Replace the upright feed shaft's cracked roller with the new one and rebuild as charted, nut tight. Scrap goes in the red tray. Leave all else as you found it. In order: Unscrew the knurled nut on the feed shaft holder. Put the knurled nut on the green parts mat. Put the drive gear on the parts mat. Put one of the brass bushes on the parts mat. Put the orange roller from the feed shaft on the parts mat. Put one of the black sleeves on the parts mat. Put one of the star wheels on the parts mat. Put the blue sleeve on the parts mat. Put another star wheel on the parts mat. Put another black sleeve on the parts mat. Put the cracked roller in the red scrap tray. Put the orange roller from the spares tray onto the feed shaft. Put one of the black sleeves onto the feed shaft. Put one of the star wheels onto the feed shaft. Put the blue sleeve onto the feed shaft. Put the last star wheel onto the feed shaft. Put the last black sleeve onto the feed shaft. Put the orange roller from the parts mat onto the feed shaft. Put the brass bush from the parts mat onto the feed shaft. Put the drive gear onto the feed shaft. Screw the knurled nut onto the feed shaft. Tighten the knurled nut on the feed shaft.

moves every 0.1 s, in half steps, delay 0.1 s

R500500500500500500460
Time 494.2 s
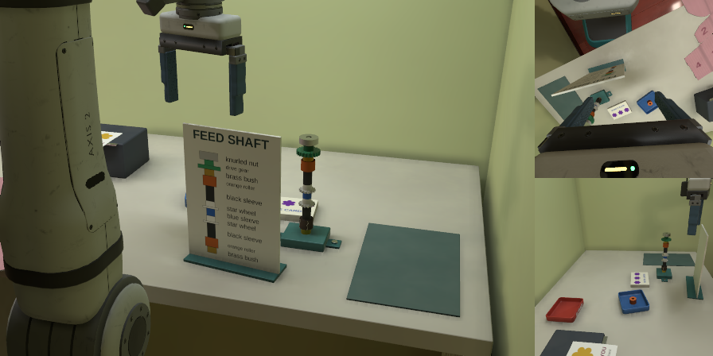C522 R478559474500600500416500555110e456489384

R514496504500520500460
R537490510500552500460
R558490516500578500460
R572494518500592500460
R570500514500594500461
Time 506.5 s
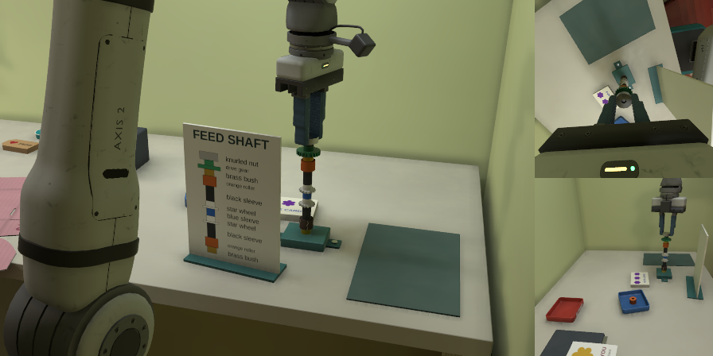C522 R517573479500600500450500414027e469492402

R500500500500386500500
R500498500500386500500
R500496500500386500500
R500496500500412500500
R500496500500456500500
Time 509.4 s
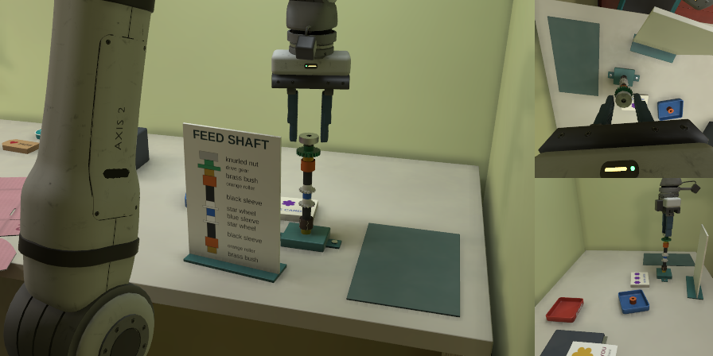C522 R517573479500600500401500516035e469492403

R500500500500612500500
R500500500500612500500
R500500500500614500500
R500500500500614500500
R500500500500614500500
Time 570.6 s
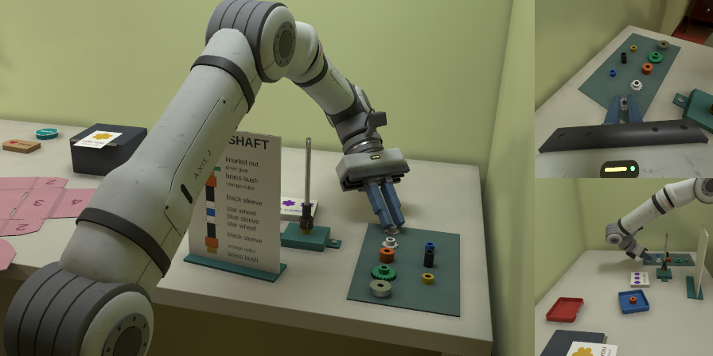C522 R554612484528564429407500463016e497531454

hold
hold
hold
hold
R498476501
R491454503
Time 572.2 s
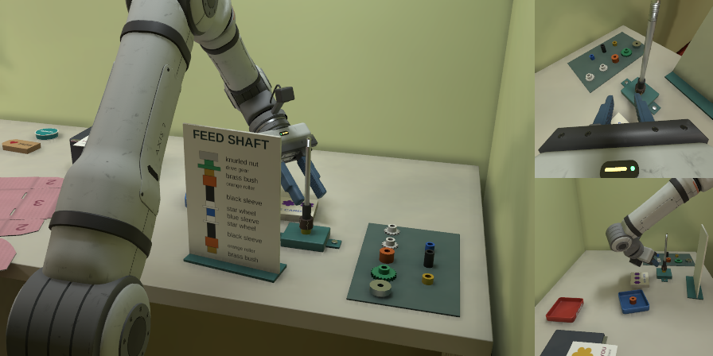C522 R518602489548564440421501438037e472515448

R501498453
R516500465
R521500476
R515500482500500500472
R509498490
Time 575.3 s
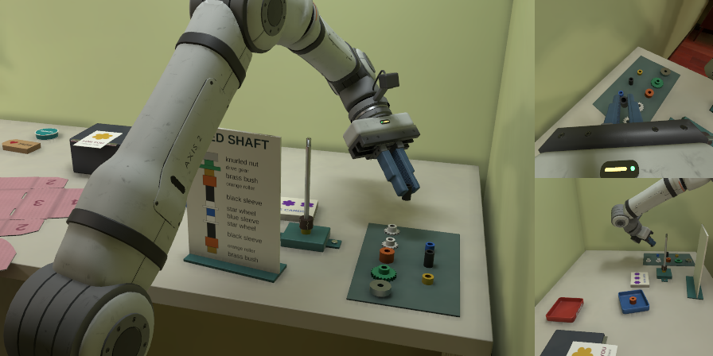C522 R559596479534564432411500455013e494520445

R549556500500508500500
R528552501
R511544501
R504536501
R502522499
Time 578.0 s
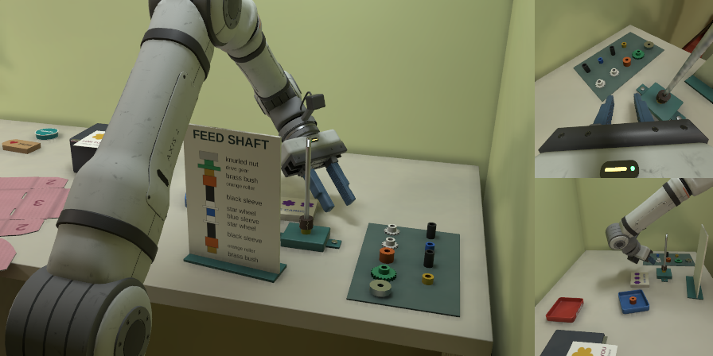C522 R529606490545564438419501441036e479519451

R431504473500488500500
R460502459499492503500
R493502456499496503500
R514500466
R519500476
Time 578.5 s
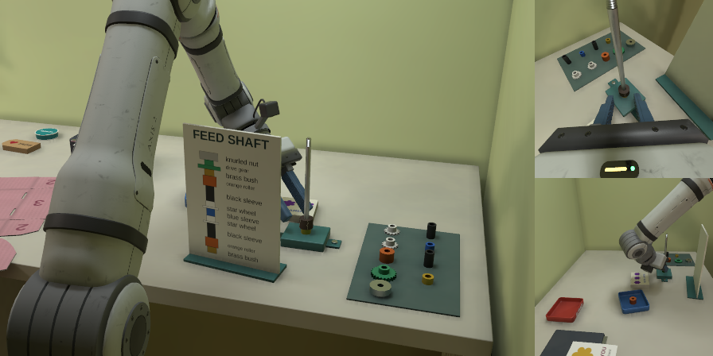C522 R514606482551564442425500434036e470511444

R517498482500500500480
R509500490
R505500496
hold
hold
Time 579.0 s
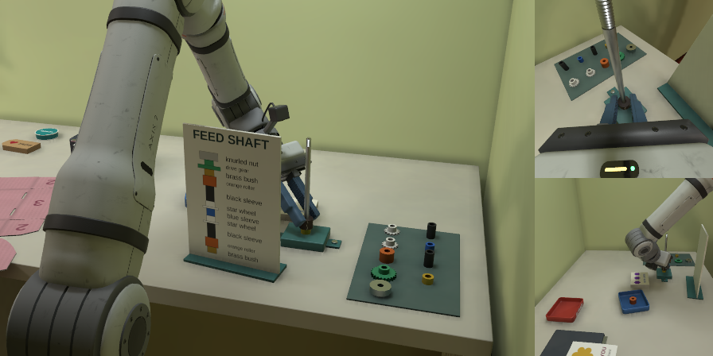C522 R518606478551564442425500434021e471510442

hold
R500500500500500500494
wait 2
R500472500
R500442500
R499418498
R499404498
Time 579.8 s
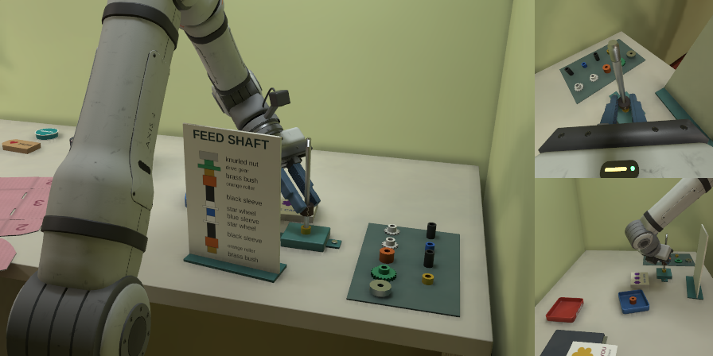C522 R518598477550565443425500434021e471507439

R500396500
R500396500
R500398500
R499404504499498498500
R489436531499482498500
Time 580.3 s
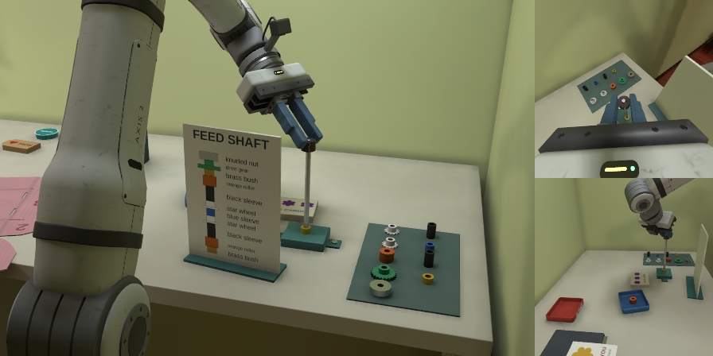C522 R518571478551565443425500434021e468500428

R478474565500464500500
R468508587500450500500
R465526596500444500500
R464534599500444500500
R463536601500444500500
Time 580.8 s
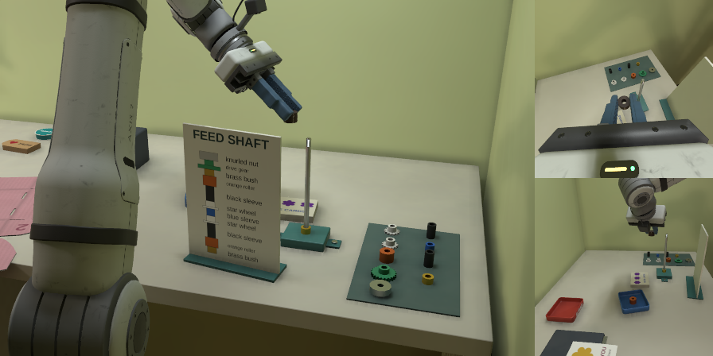C522 R511568497569564466456500410020e462500429

R462536600500442500500
R460534600503442501500
R458536601503442501500
R457536603500442500500
R457536602500442500500
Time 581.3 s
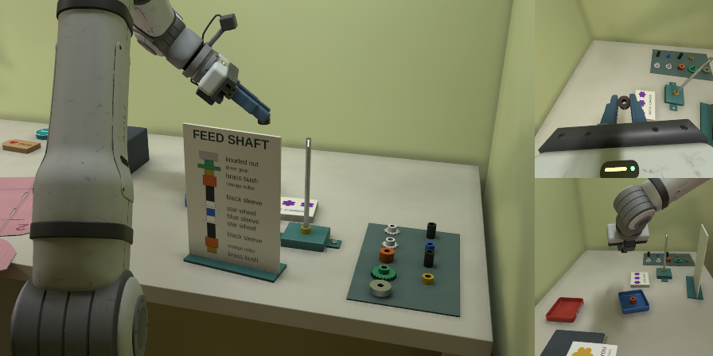C522 R500577524577564505507500400020e456504435

R457536602501442502500
R456534600501442502500
R452536601503442501500
R450536600503442501500
R451536597501440502500
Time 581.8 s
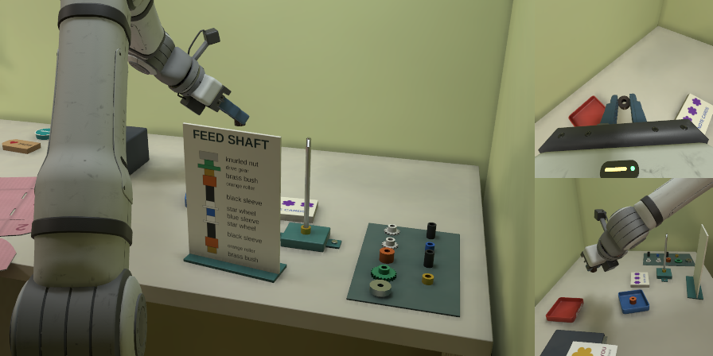C522 R487587551564564543556500417020e454508442

R452538595501440502500
R457540584503444501500
R471540557500464500500
R486534528500486500500
R495522510
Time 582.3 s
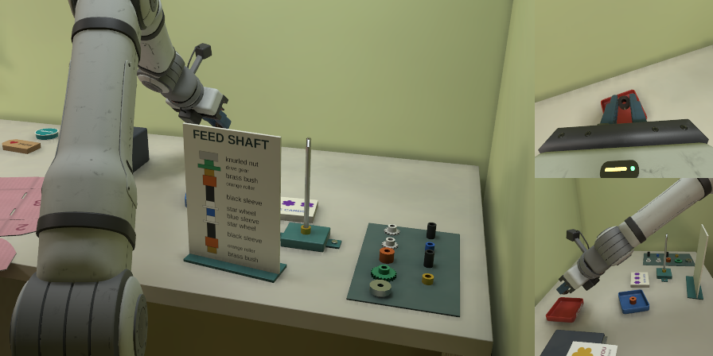C522 R477596572540564565586499448020e455515450

R499512503
hold
R502502499
hold
hold
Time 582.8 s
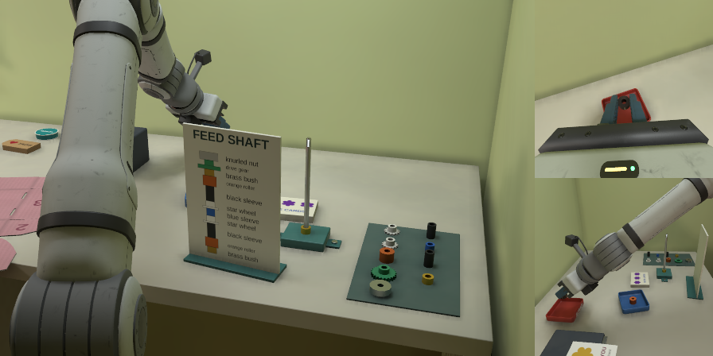C522 R476599572540564566586500448020e455517452

hold
R498520501
R499538503
R499546503500498500500
R501542502
R500538500
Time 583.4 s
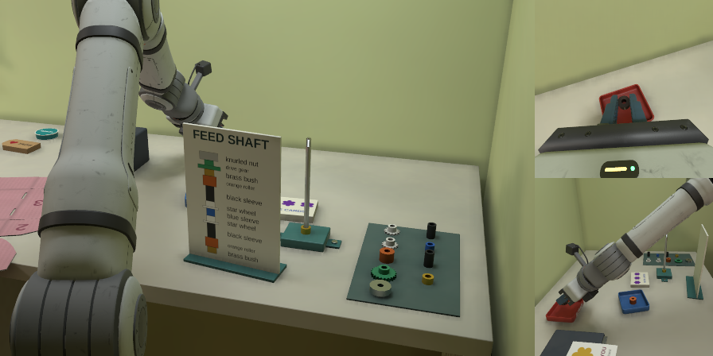C522 R476606573539564566586500449020e455519455

R500532500
R499516498
R499506498
hold
R500504500
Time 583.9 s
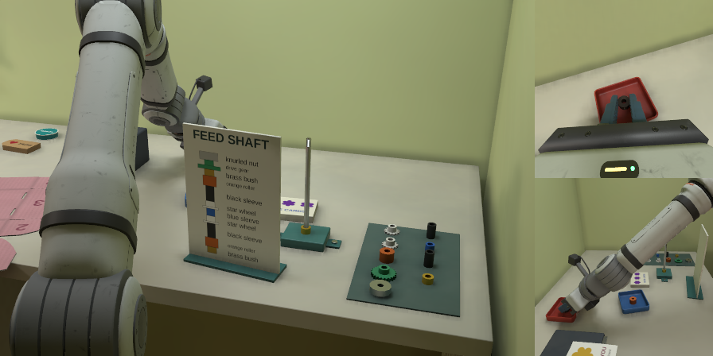C522 R476612573539564566586500449020e455522457

hold
R500502500
R500500500500500500516
hold
hold
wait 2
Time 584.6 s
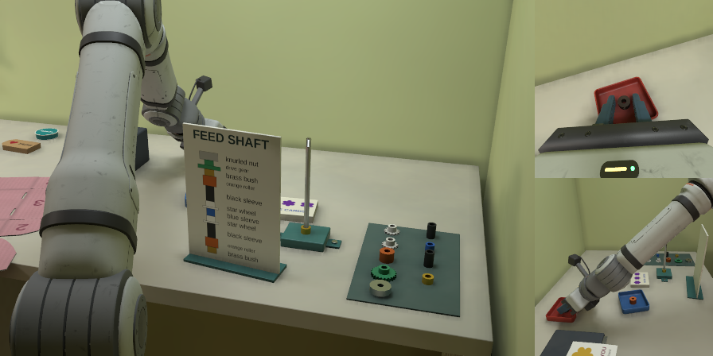C522 R476612573539564566586500449035e455522457

hold
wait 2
R499472496
R499450485500504500500
R497450448500520500500
R495470413498538501500
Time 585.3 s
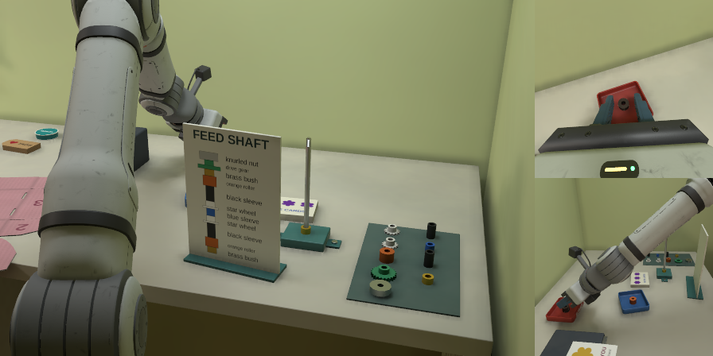C522 R476605570541564565584500446036e455519455

R491482393500546500500
R491490387500546500500
R492494384500546500500
R492492384500548500500
R491492387500550500500
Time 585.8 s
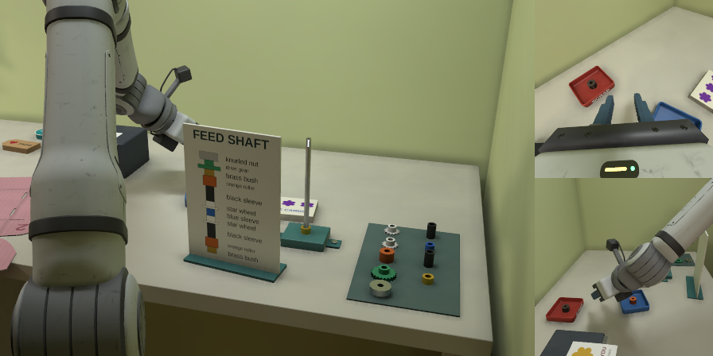C522 R475601541563564544556501417036e449509443

R490494391498548501500
R491496412497538499500
R496496438497526499500
R497500467500516500500
R499500485
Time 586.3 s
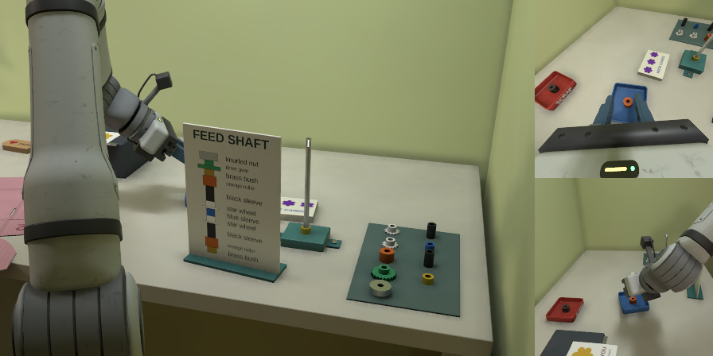C522 R473600519574564520527500404036e445505436

hold
hold
hold
R510524503
R518546504
R523554505
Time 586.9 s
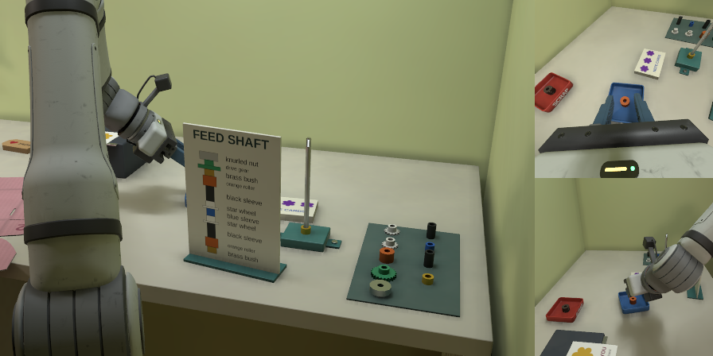C522 R473602518574564519525501403036e445505437

R518544504500500500479
R511526502
R504510501
hold
hold
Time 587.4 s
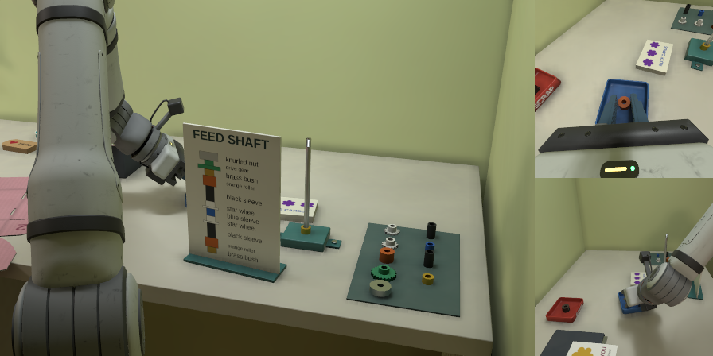C522 R477611519574564519525500403022e446509442

hold
R500500500500500500494
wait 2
R502476499
R508450493500504500500
R526434472500520500500
R545432453500536500500
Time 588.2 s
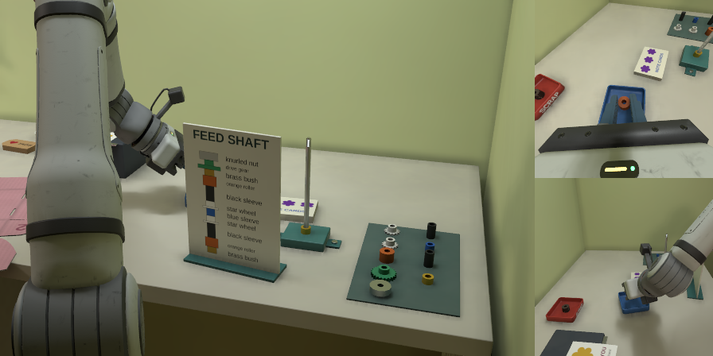C522 R479604518575564517522501402021e447507439

R557434445500544500500
R561436439500546500500
R563440436497548499500
R563438436497548499500
R561440437499548498500
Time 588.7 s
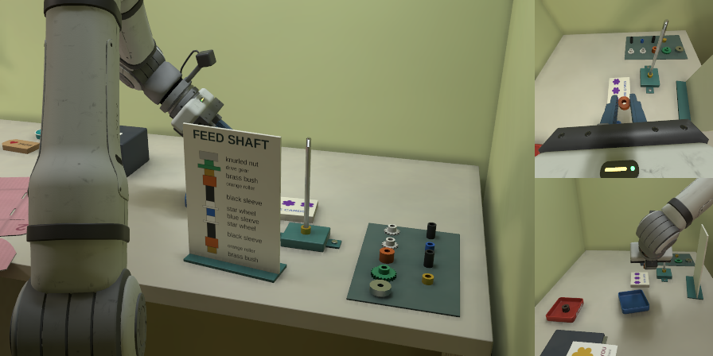C522 R494587502575564485481500402021e454502432

R559438438500548500500
R557438438500546500500
R557440438499546498500
R555442439499546498500
R551448446498544501500
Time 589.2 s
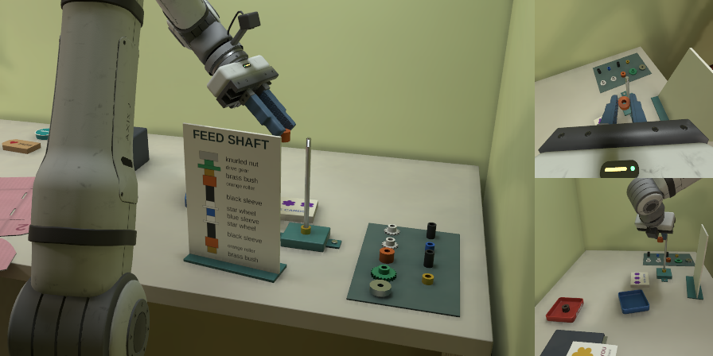C522 R510571485562565455441500419021e462499426

R539472459500532500500
R524496473499520498500
R510504486497510499500
hold
hold
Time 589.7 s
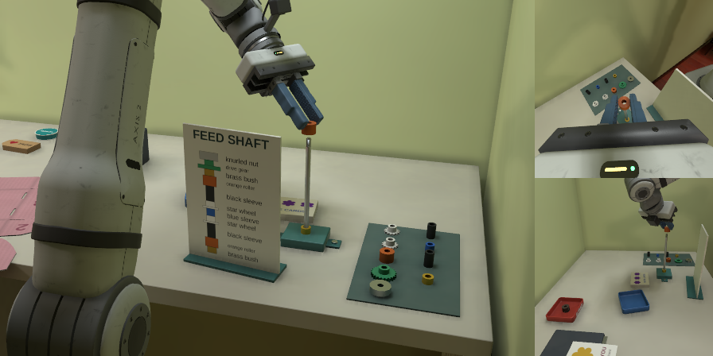C522 R518566477550564442425500434021e467499425

hold
R501506502
R501510502
R500510500
R499510498
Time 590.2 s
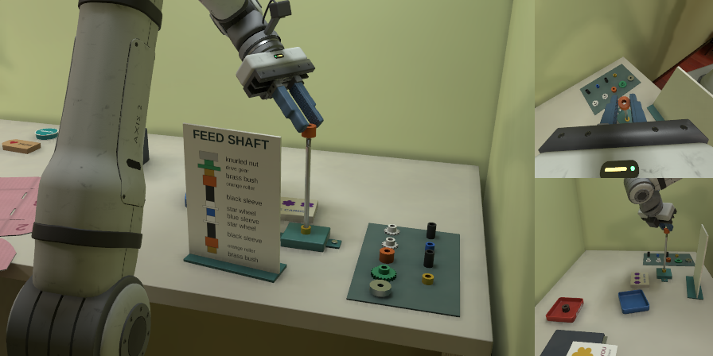C522 R518568478550564442425500434021e467500426

R499510498
R500510500
R500506500
hold
hold
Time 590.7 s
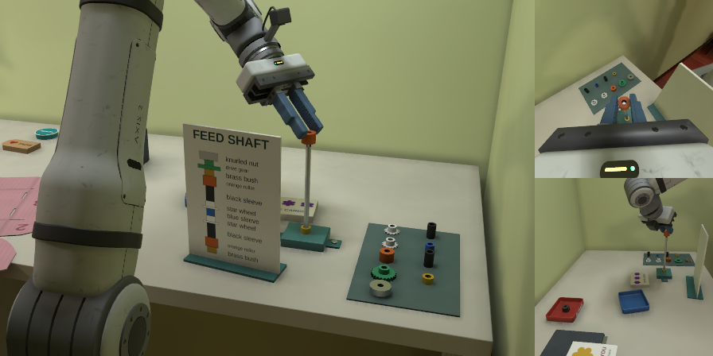C522 R518570477550564442425500434021e467500427

R500542500
R500586500
R500608500500500500500
R498606501
R499604498
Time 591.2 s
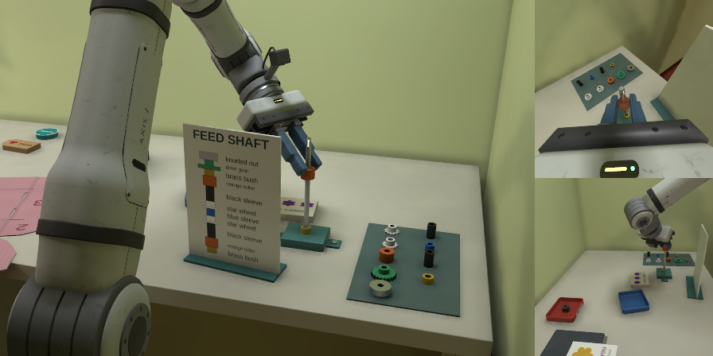C522 R518588477551564442425500434020e469503432

R500598500
R500570500
R500538500
R499514498
hold
